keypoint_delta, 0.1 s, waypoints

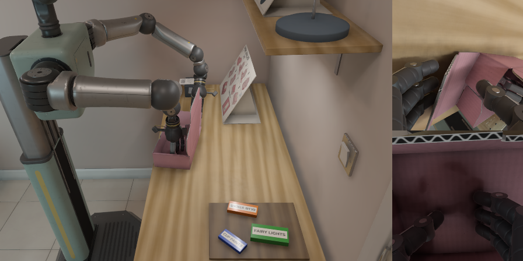R -124 883 1113, 1 100 0, 14 0 99, 37, tips 0 -26 143, 23 27 145, 0 28 145, -23 29 146. L -28 838 1354, -11 76 -63, 13 -62 -77, 46, tips 0 32 145, 23 -31 147, 0 -31 147, -23 -32 147. Base. Camera 903, -2 57 82, 100 4 0

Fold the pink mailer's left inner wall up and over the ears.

R500511497498498489500501502t500495501i500502501m500502501r500501501 L507500501523511509477490493t500499500i500500500m500501499r500502499 B500500500
